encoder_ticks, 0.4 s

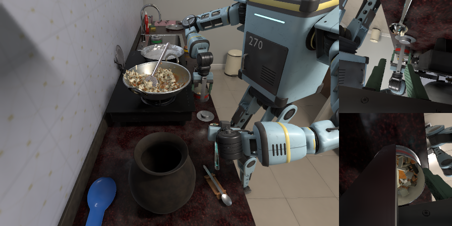R joints 78 47 -107 127 -123 74 16, 279 -186 845, 1 1 -100, -95 32 0, 93. L joints 64 49 -72 78 -47 83 -102, 401 210 935, -40 -79 -47, 89 -45 0, 35. Torso joints 510. Base. Camera 772 668 1453, -25 -74 -62, -95 33 -1
2931,2588,831,3495,645,2885,2225,93,2773,2609,1225,2935,1511,2987,884,35,510,0,0,2048

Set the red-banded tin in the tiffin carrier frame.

2931,2590,830,3497,644,2885,2226,110,2773,2609,1225,2936,1511,2987,884,35,510,0,0,2048
